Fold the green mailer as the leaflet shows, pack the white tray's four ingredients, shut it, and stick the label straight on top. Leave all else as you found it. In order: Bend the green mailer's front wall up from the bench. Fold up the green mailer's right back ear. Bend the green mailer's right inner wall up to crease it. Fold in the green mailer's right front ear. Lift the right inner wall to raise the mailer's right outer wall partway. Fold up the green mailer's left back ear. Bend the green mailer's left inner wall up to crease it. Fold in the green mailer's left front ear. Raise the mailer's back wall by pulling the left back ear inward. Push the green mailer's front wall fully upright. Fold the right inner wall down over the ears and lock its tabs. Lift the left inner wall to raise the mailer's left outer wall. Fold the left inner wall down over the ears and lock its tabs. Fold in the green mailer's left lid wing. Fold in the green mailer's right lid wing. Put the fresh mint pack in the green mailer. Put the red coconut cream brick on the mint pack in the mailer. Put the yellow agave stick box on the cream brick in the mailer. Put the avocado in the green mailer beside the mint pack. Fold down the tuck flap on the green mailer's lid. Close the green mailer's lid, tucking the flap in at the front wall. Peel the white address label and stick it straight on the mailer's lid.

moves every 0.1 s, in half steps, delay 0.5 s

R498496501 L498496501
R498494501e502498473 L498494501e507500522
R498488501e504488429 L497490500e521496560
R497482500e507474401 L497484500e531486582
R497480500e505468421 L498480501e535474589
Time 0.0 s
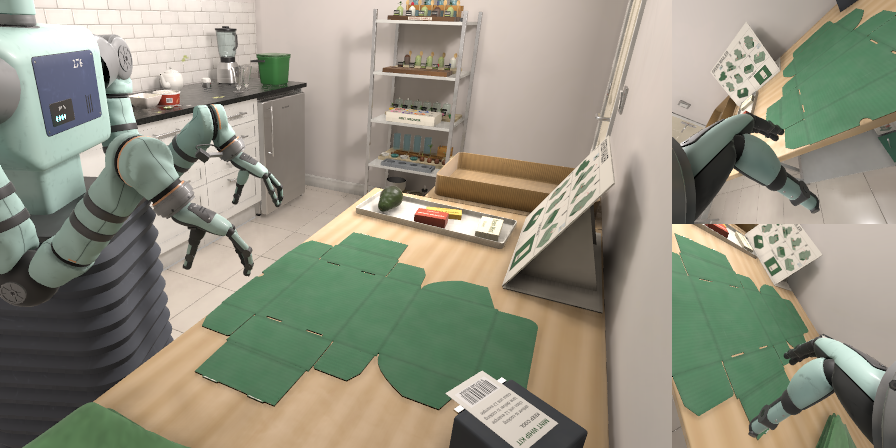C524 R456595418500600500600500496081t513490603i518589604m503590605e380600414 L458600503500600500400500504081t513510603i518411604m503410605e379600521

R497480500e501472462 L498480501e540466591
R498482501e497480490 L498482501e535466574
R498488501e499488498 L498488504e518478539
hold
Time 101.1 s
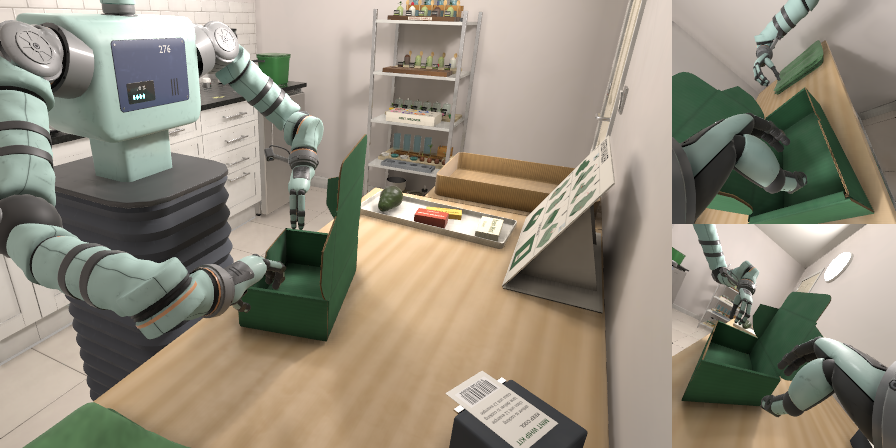C524 R477596399513580559568450554041t513513604i518566605m504566605e397569399 L484601475500600492490508599041t513487604i518434605m503434605e478572574

R534502494520524520500 L510578477502476499500
R534502494520522520500 L507570487499482498500
R530502497521522517500 L504546495497488500500
R529502498521524517500 L500520500
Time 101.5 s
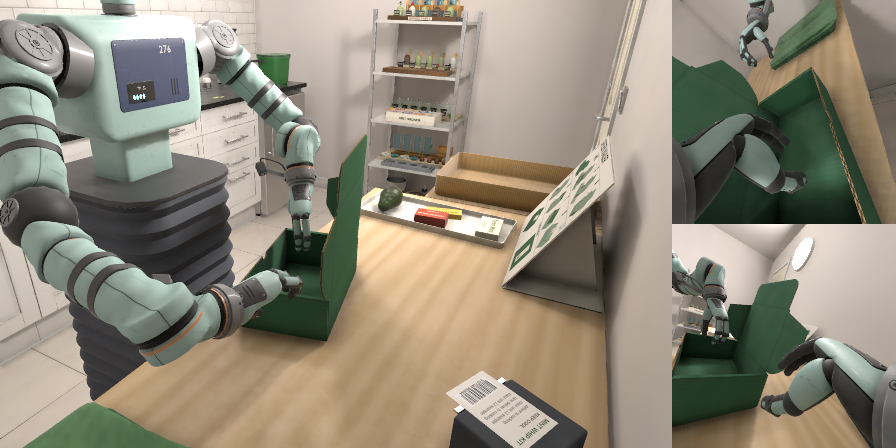C524 R484597396513571570582453533041t513513604i518566605m504566605e404566400 L486609464498600506469494595041t513487604i518434605m503434605e478575557

R526502510518520517500
R523504533514514512500
R516504551509510508500
R507502558
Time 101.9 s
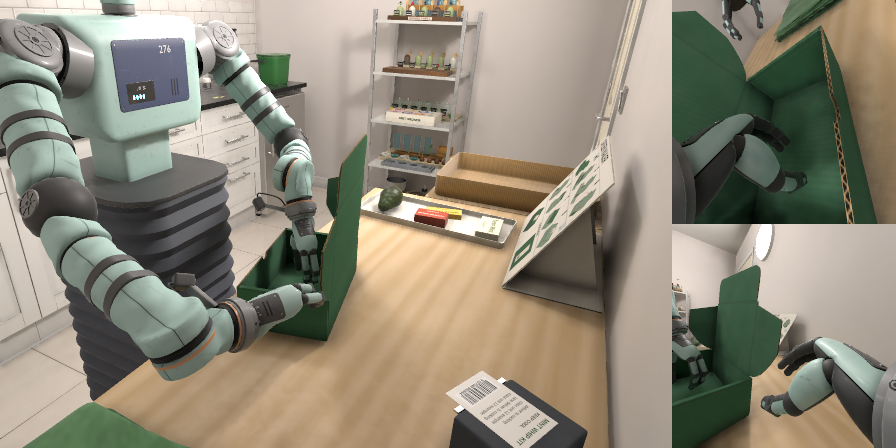C524 R491598395516560578592462510041t513513604i518566605m504566605e410563401 L488624460497600507456493590041t513487604i518434605m503434605e472579552

R501500547
R498498524
hold
hold
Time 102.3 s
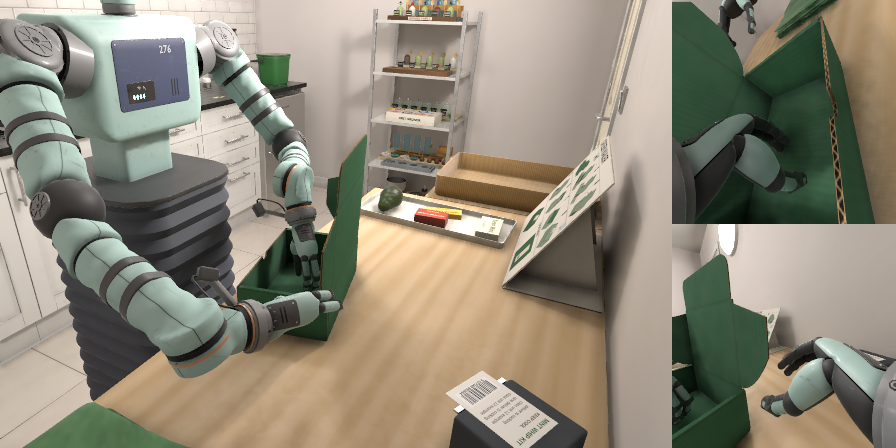C524 R497599400520553582596471496041t513513604i518566605m504566605e408567404 L488625460497600506456493589041t513487604i518434605m503434605e472580552

hold
hold
hold
L496496505
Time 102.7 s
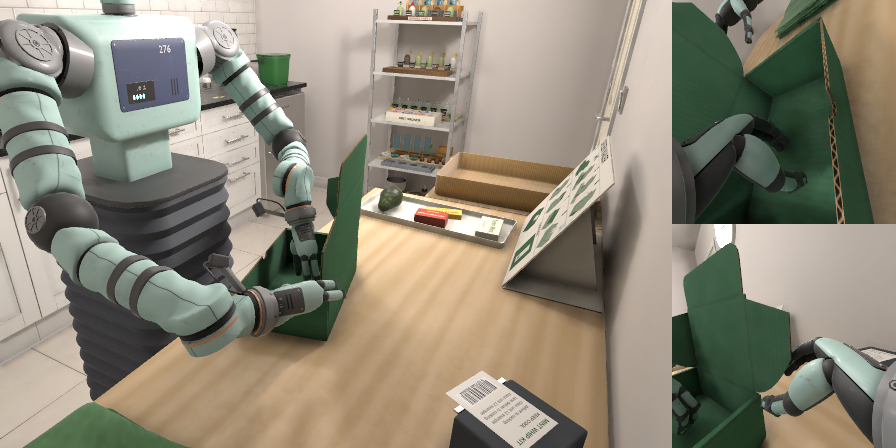C524 R497600407520553582596471495041t513513604i518566605m504566605e405571406 L488625460497600506456493589041t513487604i518434605m503434605e472580552

hold
L500498503
L500498503
hold
R497494502 L498500501
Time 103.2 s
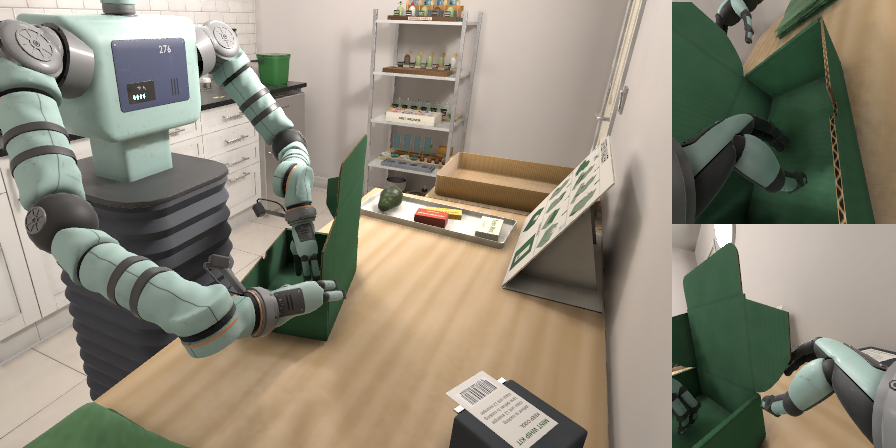C524 R497600406520553582596471495041t513513604i518566605m504566605e405571406 L488625460497600506456493589041t513487604i518434605m503434605e472580552

R494494505 L498512501500498500500
R488496507500498500500 L497524500
R473496508 L497522500
R460496510500500497500 L498514501i500500501
R450502521500500493500 Li500499501
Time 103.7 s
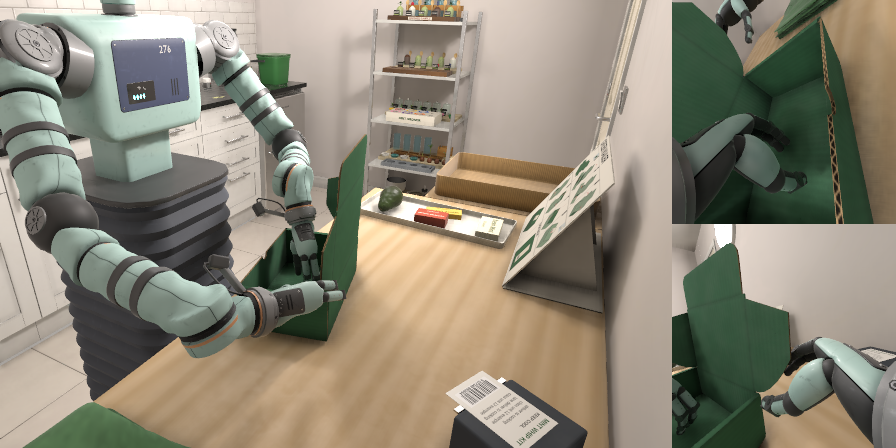C524 R497600406520553582596471495041t513513604i518566605m504566605e405571406 L488625460497600506456493589041t513487604i518434605m503434605e472580552

R445508530499498488500
R453510544497498482500i500497500 Li500497501m500497501
R465508557496500478500
R489500564495500474500i500495500 Li500495502m500496502
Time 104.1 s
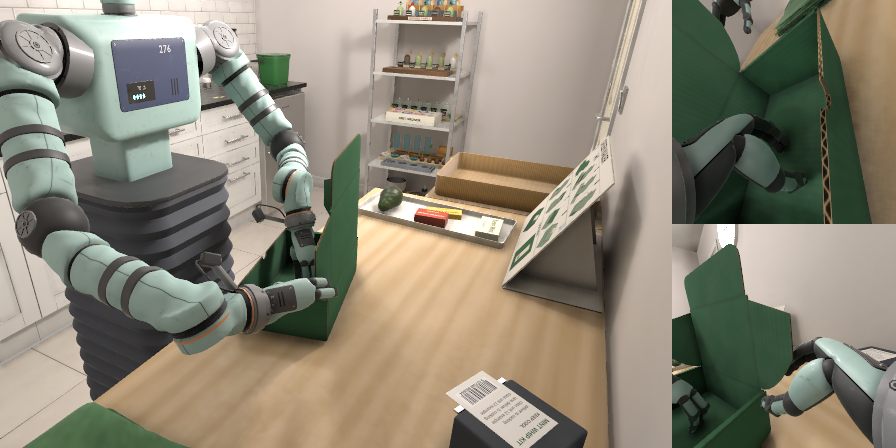C524 R492599408520553582595471495041t513513604i518567605m504566605e398575406 L488628460497600505455494589039t513487604i518436604m503436604e471580552

R510496565494498472500i500494500 Li501495502
R528496559493498468500 Li501495502
R543498550493498465500i501497500 Li501495501m501496501
R551500537494500469500i501500500 Li501494501
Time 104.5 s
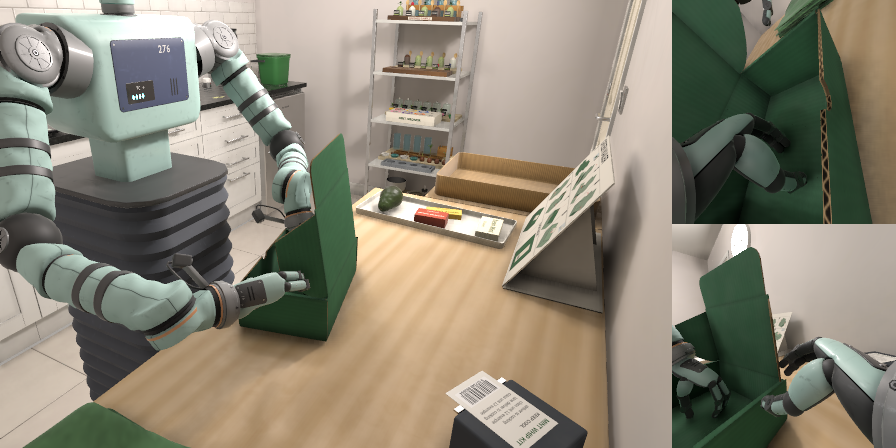C524 R482602416527552581591459496042t513513604i517569605m504566605e385584412 L488628460497600504455495589038t513487604i517437604m503436604e471580552

R552502525493500475500i501502500
R548504513495500481500i500503500 Li501494500
R539502505496500488500 Li501493500
R524500499m499502501 Lm500497501
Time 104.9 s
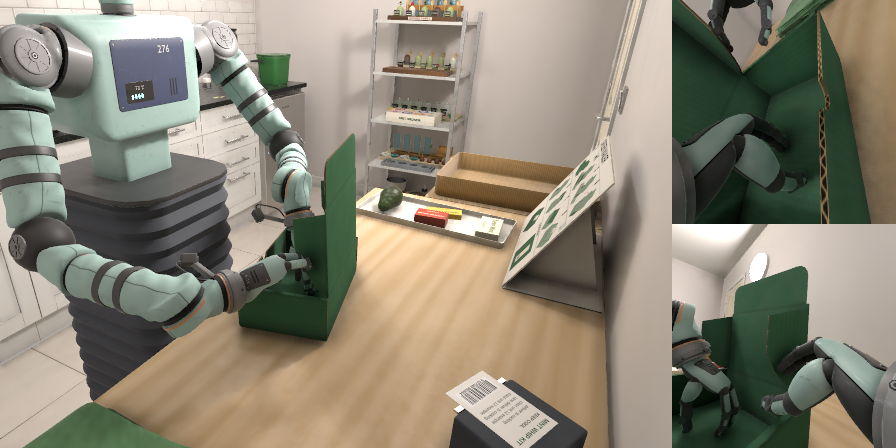C524 R487601429539549578578438500039t513513604i517563605m504565605e389589423 L488627460498600504455495589039t513487604i517436606m503435605e471580552

R512498499m499503501
R506498498 Lm499497501
R498498497501500502500 Li501493500
R470496493503500508500m499504500
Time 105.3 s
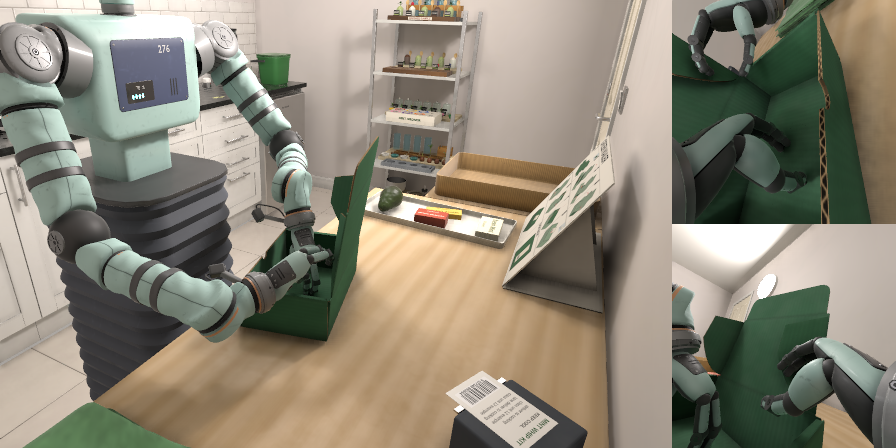C524 R498602432546545577568427502039t513513604i518565605m504564605e400587427 L488628460498600504455495589040t513487604i518436605m504434605e471581552

R439494486504500515500 Li501492500
R434492470504500522500 Li501492501
R442492454507498525500m500501500
R451494437505498524500
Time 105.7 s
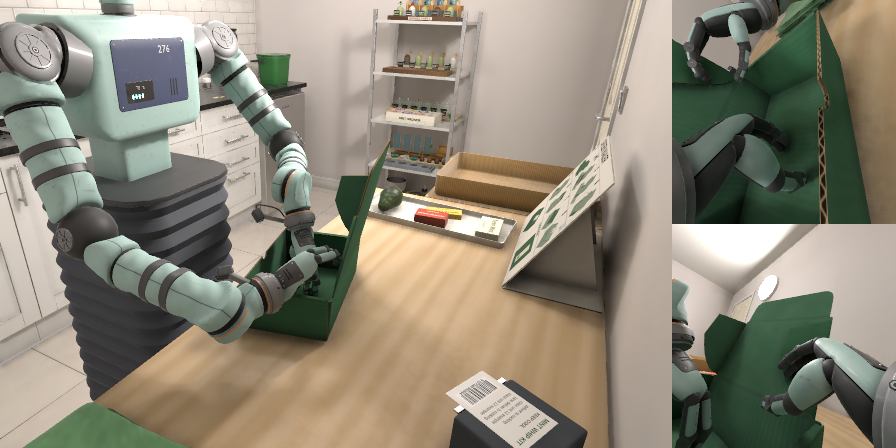C524 R499602432546545576568426502040t513513604i518565605m504565605e401586427 L488628460498600504455495589040t513487604i518435605m504434605e471581552

R460494432503498518500m501499500 L500508503
R470492458494488505500m501498500 L500478503i501497501
R476488488484478492500 L500442503i501499501
R475486504479472486500m500499500 L499412506i500504500m500501500
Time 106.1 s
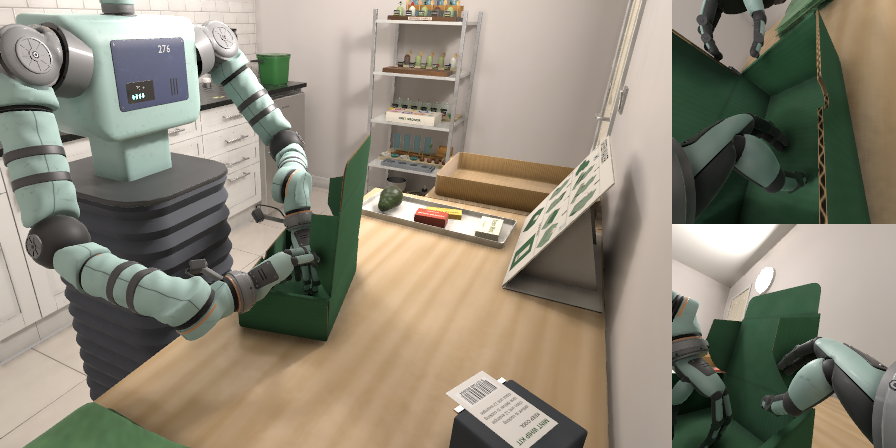C524 R485601426539549578578437500041t513513604i518565605m503568605e387588422 L488628460498600504455495589042t513487604i518432605m503434605e471581552

R472486509478472484500 L495404514i499506499m500502499
R472486509478472484500 L483420533495512496500i499505499m500503499
R475486507478472484500 L477442555488524494500
R478488504478472484500 L479460571486526495500
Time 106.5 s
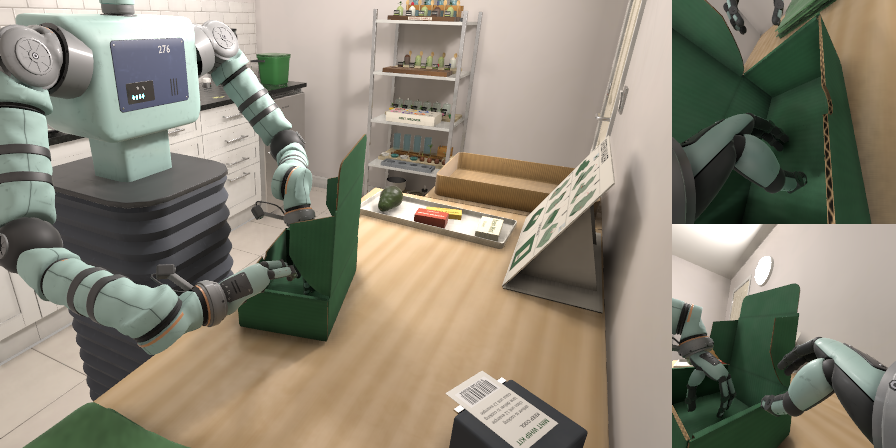C524 R478600416531554578580441509041t513513604i518565605m504566605e384585413 L488622460497600506455494589045t513487604i519428606m503432606e472580552

R481488502477474487500 L484472581486524495500i500501500
R484488499472482494500 L492482592490516497500
R483488498467494500500 L504488600
R482486496465500504500 L511490605498498501500
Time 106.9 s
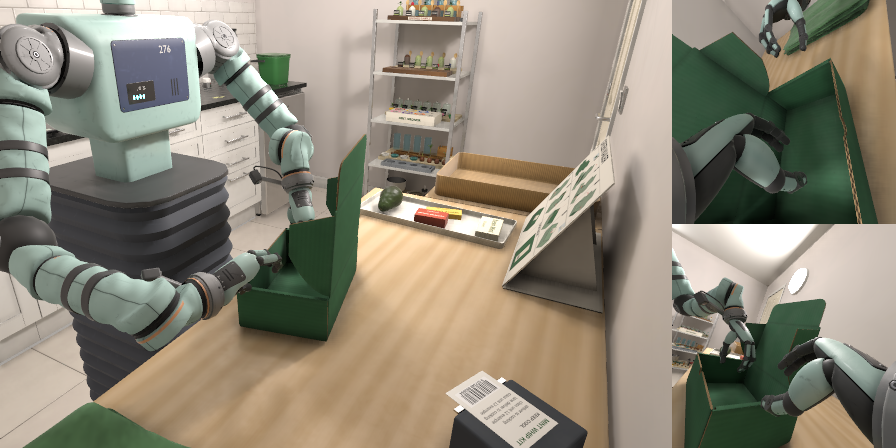C524 R472598417521564574568436536040t513513604i518565605m504566605e385582409 L486605466500600502463499593041t513487604i518434605m503434605e476577560

R485486494462502506500 L519492604498490501500
R487486493462504506500 L539492594500480500500e474468581
R488488491464504505500 L558490582503470500500e479470561
R490490487464504505500 L554492567504472502500e487472545
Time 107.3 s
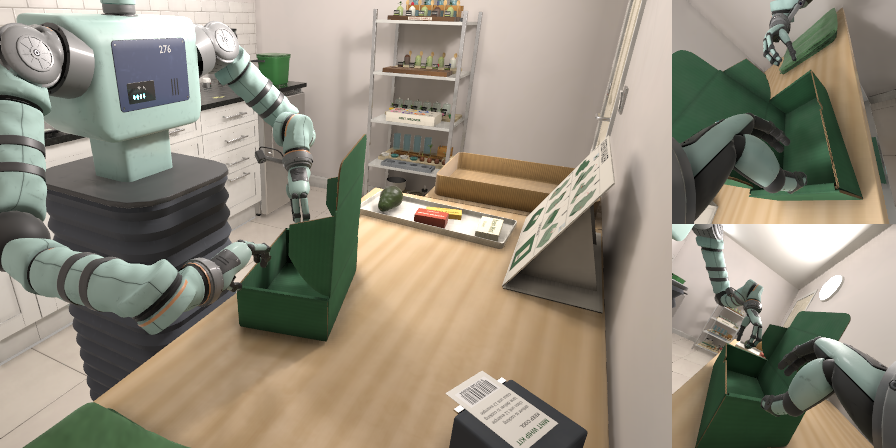C524 R468596416516577561559443557040t513513604i518565605m504566605e384579404 L485601485502600494474506596040t513487604i518434605m503434605e474573582

R492488486464504505500 L539492548503480500500
R489488483468508507500 L520496525502488499500
R487488477473514508500 L505496509
R484488467482524509500
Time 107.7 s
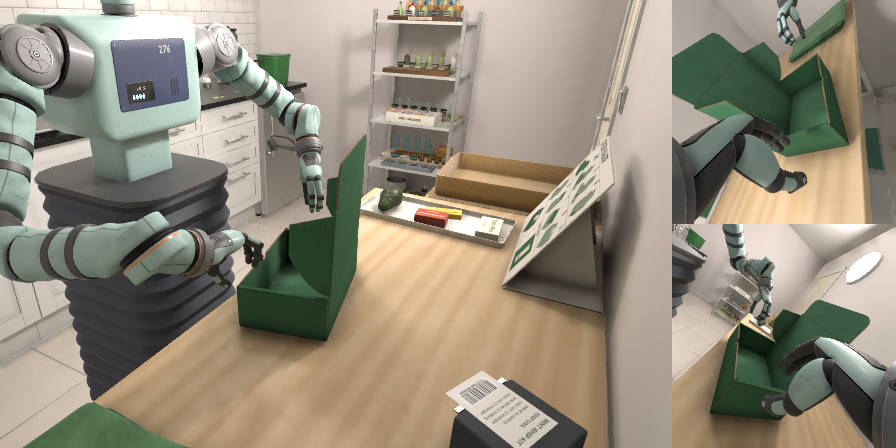C524 R465595414513592536563464569040t513513604i518565605m504566605e379576400 L493599506502600494460506592040t513487604i518434605m503434605e469566601

R483486458490532507500
R485486458495532506500
R489490463495526506500e486494495
R494494479495516504500
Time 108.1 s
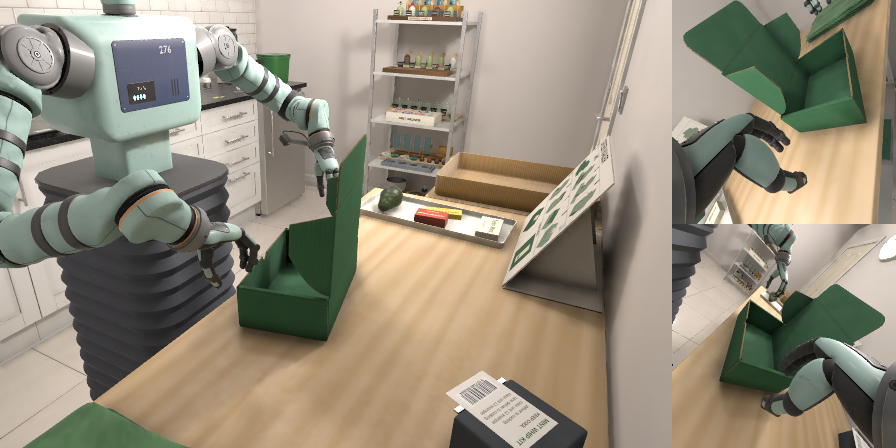C524 R463593409509599512569485571040t513513604i518565605m504566605e376572396 L499599512503600495451505587040t513487604i518434605m503434605e468563606

R498496494
R498496501
hold
L502498503t500503500i500497500m500497500
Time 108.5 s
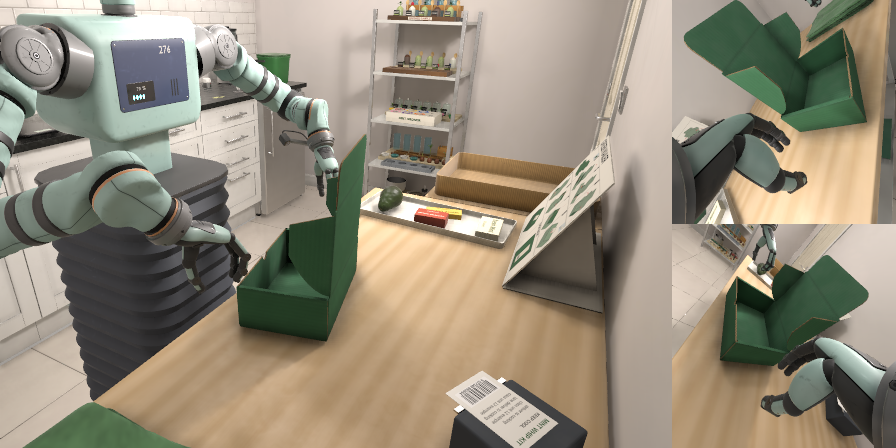C524 R460591400505600504584493554040t513513604i518565605m504566605e371569393 L499599512503600496451505587040t513487604i518434605m503434605e468563605

L530504512500492500500t500508500i500491500m500491500
L563510522500484500500t500512500i500487500m500487500
L582512528500480500500i500490500
L590512532500478500500
L591512533499478498500
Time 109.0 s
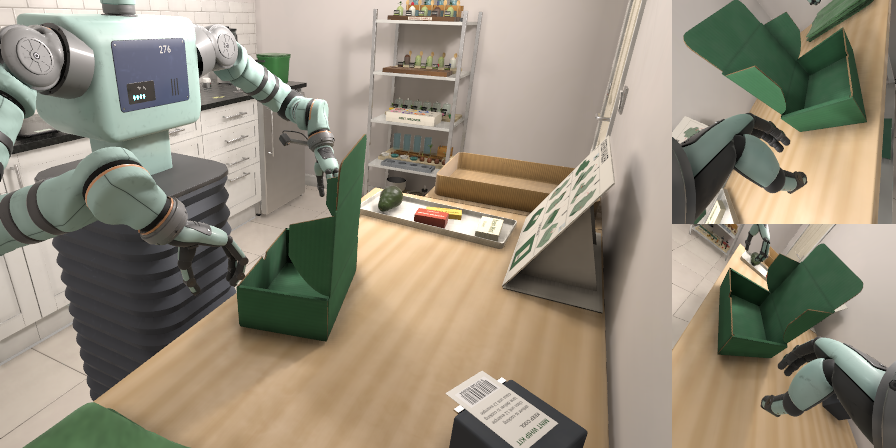C524 R460590399505600503585494552040t513513604i518565605m504566605e371569393 L499599512503600496451505587040t513487604i518434605m503434605e468563606

L591514533499478498500
L590514532502476499500
L590512532502476499500
L592512530500478497500
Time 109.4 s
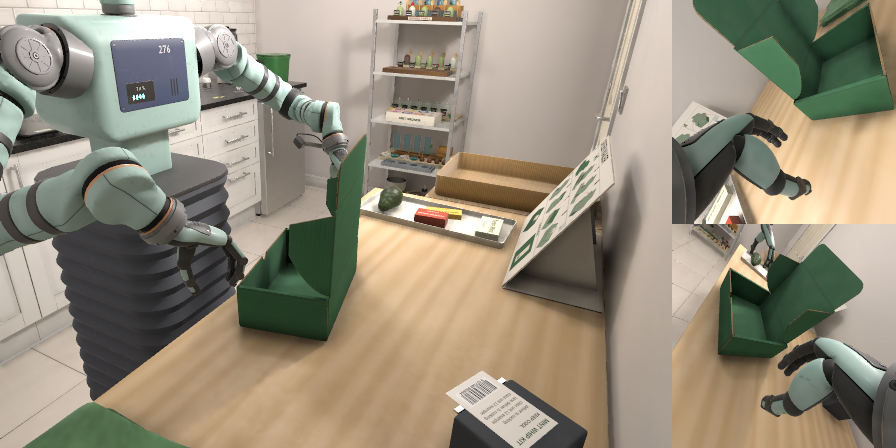C524 R460590399505600503585494552040t513513604i518565605m504566605e371569393 L513601517503600496441505581064t513498604i518422605m503422605e470561605

L593514532500478497500
L593514532499476498500
L590512532499476498500
L590512532502478499500
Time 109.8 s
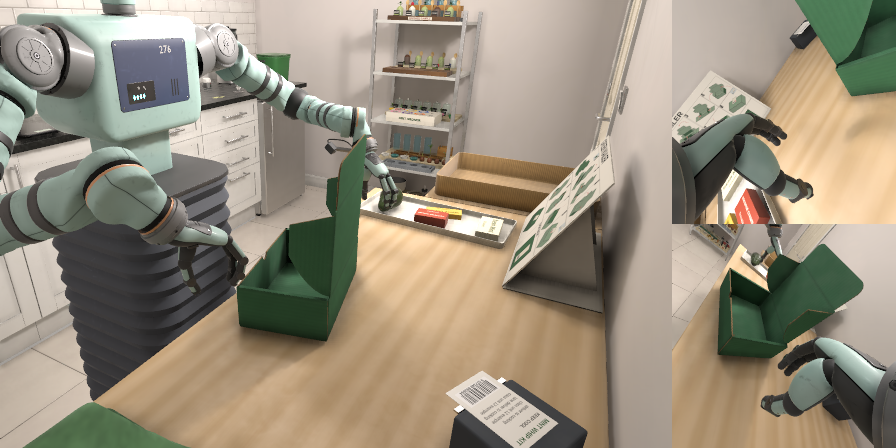C524 R460590399505600503585494552040t513513604i518565605m504566605e371569393 L534605524503600497428504569066t513500604i518421605m503421605e474561601

L589512530502478499500
L575510525500480497500
L557506519502484496500
L531502511
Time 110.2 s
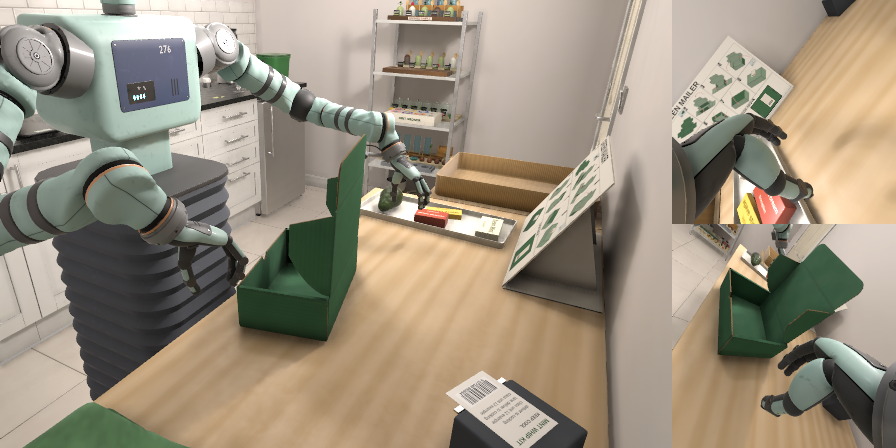C524 R460590399505600503585494552040t513513604i518565605m504566605e371569393 L555609531504600496417505556066t513500604i518421605m503421605e480561593

hold
hold
hold
L497496500500500500500
